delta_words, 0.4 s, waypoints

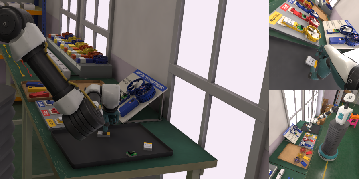R -65 625 1489, 1 100 0, -4 0 100, 26, tips 16 18 106, 16 76 107, 7 43 74, -10 40 66, -21 40 59. Base. Camera 645, 3 28 96, 100 -9 0

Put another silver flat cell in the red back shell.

R down 21 tipaway 0t500500500i500500500m500500500r500500500l500500500
